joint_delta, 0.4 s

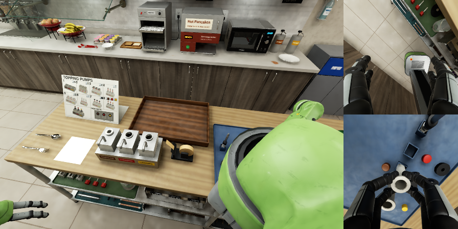R joints 84 42 13 47 135 127 66, 146 -772 123, 0 0 -100, 97 -26 0, 5, tips 19 -11 145, 18 10 144, -18 11 145, -18 -12 145. L joints 17 -19 85 48 64 -153 137, 470 317 190, 0 0 -100, 0 -100 0, 126, tips 18 74 147, 18 -74 147, -18 -74 147, -18 74 147. Torso joints 834. Base. Head -35 45. Camera 99 -50 804, 58 -40 -71, -57 -82 0

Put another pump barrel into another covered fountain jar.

R500493559502438593437495t499505498i500492497m500489496r500510496 L501500499500500500499500 B500500500
